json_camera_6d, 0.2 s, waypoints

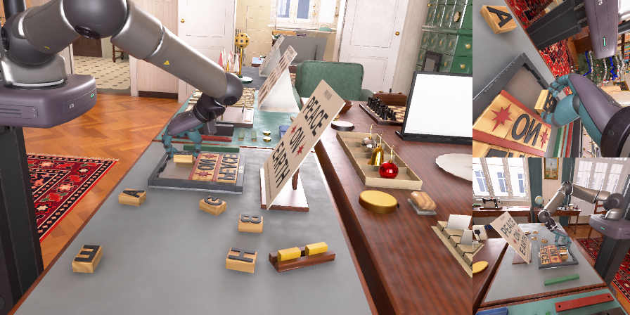R -142 -15 1043, -3 69 72, -100 -8 4, 45, tips 15 17 124, 24 78 125, 7 75 125, -10 43 56, -22 42 51. Base. Camera 434, 5 -93 -36
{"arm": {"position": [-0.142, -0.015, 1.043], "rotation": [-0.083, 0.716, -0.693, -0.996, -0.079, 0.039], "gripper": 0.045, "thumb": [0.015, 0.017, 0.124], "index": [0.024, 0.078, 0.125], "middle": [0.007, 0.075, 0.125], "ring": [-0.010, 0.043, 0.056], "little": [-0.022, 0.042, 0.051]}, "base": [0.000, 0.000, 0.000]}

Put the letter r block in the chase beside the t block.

{"arm": {"position": [-0.142, -0.016, 1.043], "rotation": [-0.092, 0.719, -0.689, -0.996, -0.081, 0.048], "gripper": 0.030, "thumb": [0.016, 0.028, 0.122], "index": [0.023, 0.071, 0.124], "middle": [0.006, 0.072, 0.124], "ring": [-0.010, 0.044, 0.056], "little": [-0.022, 0.042, 0.051]}, "base": [0.000, 0.000, 0.000]}
